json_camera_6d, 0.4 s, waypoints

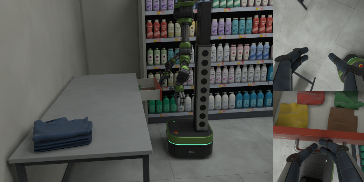R 254 -65 2536, -47 85 23, -21 -36 91, 4, tips 0 -11 146, 12 9 147, -12 10 147. L 324 92 1839, 4 100 7, -38 -5 92, 53, tips 0 36 146, 12 -35 147, -12 -35 147. Base. Camera 1452, -4 -95 -30
{"right": {"position": [0.254, -0.065, 2.536], "rotation": [-0.856, -0.383, -0.347, -0.206, -0.364, 0.909], "gripper": 0.004, "thumb": [0.000, -0.011, 0.146], "index": [0.012, 0.009, 0.147], "middle": [-0.012, 0.010, 0.147]}, "left": {"position": [0.324, 0.092, 1.839], "rotation": [-0.923, 0.060, -0.381, -0.383, -0.047, 0.922], "gripper": 0.053, "thumb": [0.000, 0.036, 0.146], "index": [0.012, -0.035, 0.147], "middle": [-0.012, -0.035, 0.147]}, "base": [0.000, 0.000, 0.000]}

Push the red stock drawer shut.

{"right": {"position": [0.197, -0.062, 2.534], "rotation": [-0.822, -0.464, -0.331, -0.165, -0.362, 0.918], "gripper": 0.006, "thumb": [0.000, -0.011, 0.146], "index": [0.012, 0.014, 0.148], "middle": [-0.012, 0.009, 0.146]}, "left": {"position": [0.324, 0.092, 1.839], "rotation": [-0.923, 0.060, -0.380, -0.383, -0.046, 0.922], "gripper": 0.054, "thumb": [0.000, 0.035, 0.146], "index": [0.012, -0.035, 0.147], "middle": [-0.012, -0.035, 0.147]}, "base": [0.000, 0.000, 0.000]}
